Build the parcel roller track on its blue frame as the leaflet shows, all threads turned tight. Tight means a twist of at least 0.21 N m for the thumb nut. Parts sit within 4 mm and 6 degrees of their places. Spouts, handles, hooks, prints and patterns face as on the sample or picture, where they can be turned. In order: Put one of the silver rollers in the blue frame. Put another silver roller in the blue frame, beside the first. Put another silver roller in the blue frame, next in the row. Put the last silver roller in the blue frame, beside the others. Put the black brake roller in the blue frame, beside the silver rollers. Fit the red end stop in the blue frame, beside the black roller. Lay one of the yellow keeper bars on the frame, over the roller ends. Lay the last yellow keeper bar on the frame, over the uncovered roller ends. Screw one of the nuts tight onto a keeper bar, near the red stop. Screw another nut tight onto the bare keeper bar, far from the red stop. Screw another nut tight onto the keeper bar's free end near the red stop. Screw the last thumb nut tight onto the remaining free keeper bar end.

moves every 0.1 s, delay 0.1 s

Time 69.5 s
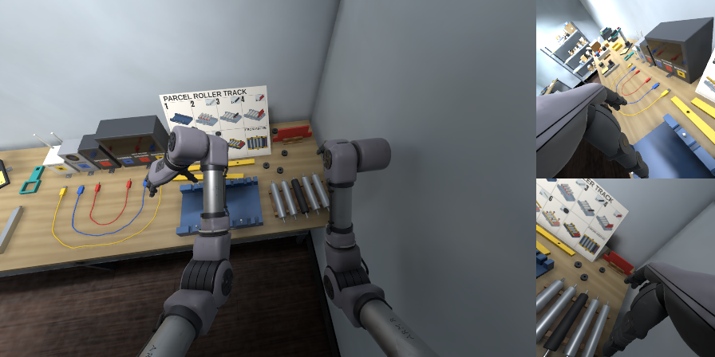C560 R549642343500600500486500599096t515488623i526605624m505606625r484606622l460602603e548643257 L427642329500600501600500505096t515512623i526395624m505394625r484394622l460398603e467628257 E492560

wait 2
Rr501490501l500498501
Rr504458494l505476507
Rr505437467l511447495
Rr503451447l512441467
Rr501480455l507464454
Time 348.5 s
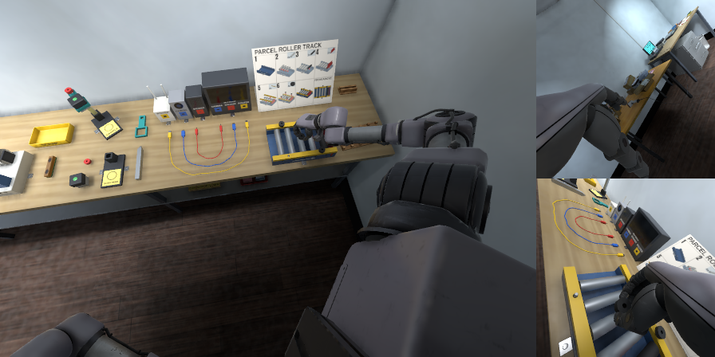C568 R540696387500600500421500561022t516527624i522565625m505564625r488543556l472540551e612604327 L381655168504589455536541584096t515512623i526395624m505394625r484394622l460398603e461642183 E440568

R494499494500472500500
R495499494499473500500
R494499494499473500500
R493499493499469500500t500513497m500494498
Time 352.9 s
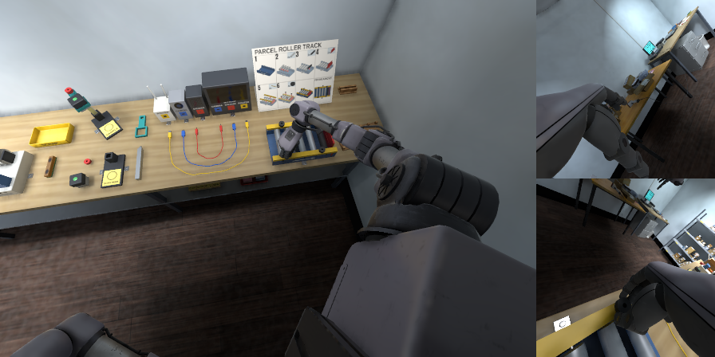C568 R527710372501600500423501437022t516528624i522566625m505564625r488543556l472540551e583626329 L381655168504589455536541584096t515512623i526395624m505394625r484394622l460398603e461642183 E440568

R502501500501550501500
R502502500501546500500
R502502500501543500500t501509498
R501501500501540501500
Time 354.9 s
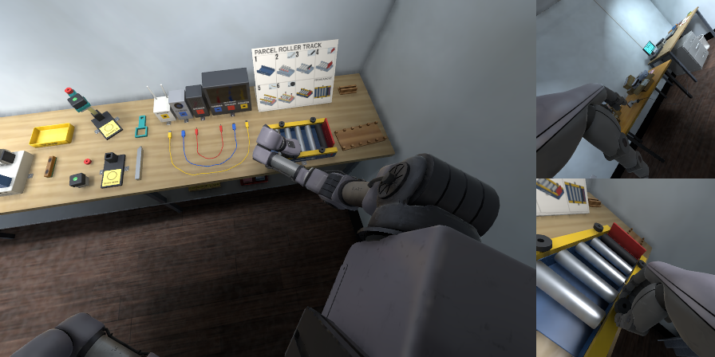C568 R527710372499600501599501516022t514527624i522565625m505564625r488543556l472540551e554645306 L380655168504589455536541584096t515512623i526395624m505394625r484394622l460398603e462642183 E440568

hold
hold
hold
R501500500500498500500t502506499i500497499m500497499
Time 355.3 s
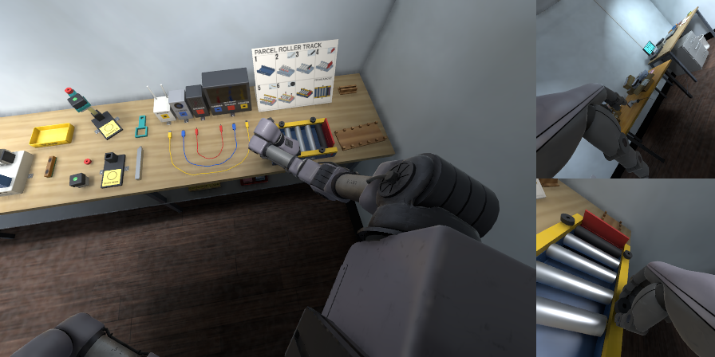C568 R527710372500600500600500491022t514527624i522565625m505564625r488543556l472540551e549643311 L381655168504589455536541584096t515512623i526395624m505394625r484394622l460398603e462642183 E440568

R501501500500495500500t500501500i500499500m500499500
R501501501500491500500t500499500i500501500m500501500
R501500501500487500500
R500500501500478500500i500501500m500502500
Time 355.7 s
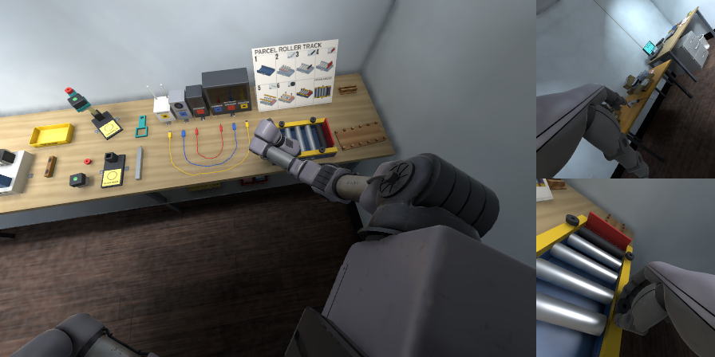C568 R527710372500600500600500500025t514525624i522565625m505565626r488543556l472540551e551644309 L381655168504589455536541584096t515512623i526395624m505394625r484394622l460398603e461642183 E440568

R500501500500469500500t500499500i500502500
R500501500500457500500t500497500i500504500m500504500
R500501499500447500500m500503500
R500500499500443500500m500503500r500499502l500499502
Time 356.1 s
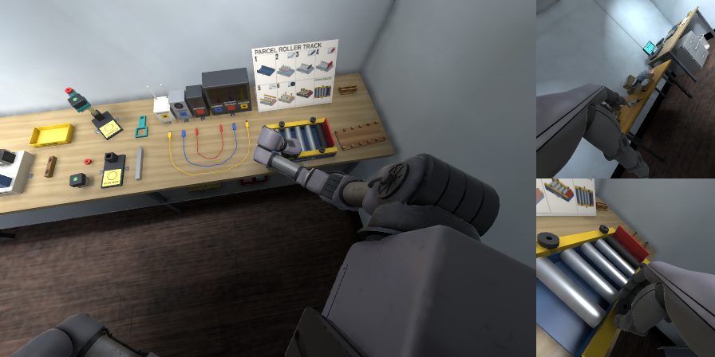C568 R527710373500600500592500540029t514524624i522568625m505567626r488543556l472540551e558647303 L380655168504589455536541584096t515512623i526395624m505394625r484394622l460398603e461642183 E440568

R499500499501443501500t500501500i500501500m500502500r500499505l500499504
R499500500501442501500r500499505l501498505
R500500500500442501500i500501500r500499506l500498505
R500499500500443501500r500499505l500499504
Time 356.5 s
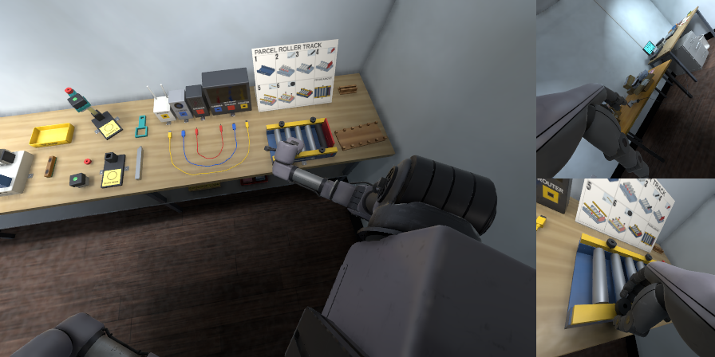C568 R527710372501600500532500595032t514523624i523570625m505570626r488542560l473538554e579646295 L381655168504589455536541584096t515512623i526395624m505394625r484394622l460398603e461642183 E440568

R500499499500442501500r500499504l500500503
R500500499500445501500
R500499499499449501500
R500499500499452501500r500500501
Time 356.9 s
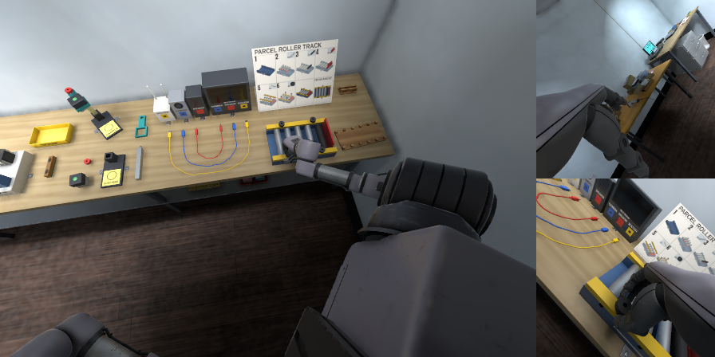C568 R527710372502600500453500588032t514523624i523571625m505571626r489540565l473537559e598636301 L381655168504589455536541584096t515512623i526395624m505394625r484394622l460398603e461642183 E440568

R501499501499456501500
R501499501499460501500
R500499500499460501500
R500499500499460501500
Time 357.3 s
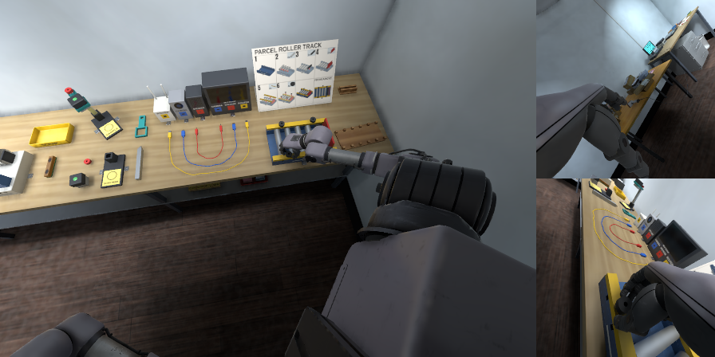C568 R527710371501600501410501543032t514523624i523571625m505571626r489540566l473537559e603626314 L381655168504589455536541584096t515512623i526395624m505394625r484394622l460398603e461642183 E440568

R500499500499460500500
R499498500498454500500
R499498500498448500500
R499497500498444501500
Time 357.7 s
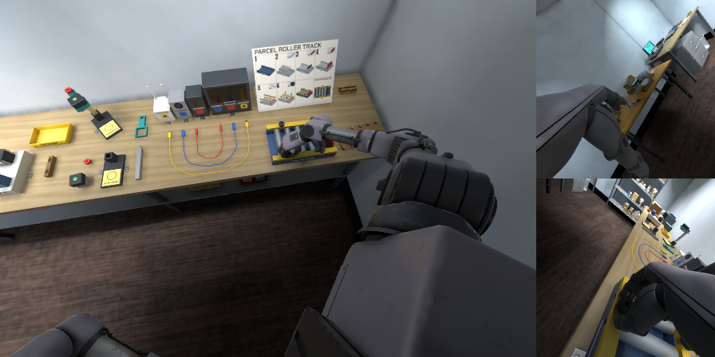C568 R528711372502600502401502484032t514523624i523571625m505571626r489540566l473537559e597622325 L381655168504589455536541584096t515512623i526395624m505394625r484394622l460398603e461642183 E440568

R499498499498441501500
R499499500498442500500
R499499500499443499500
R499498500499447499500
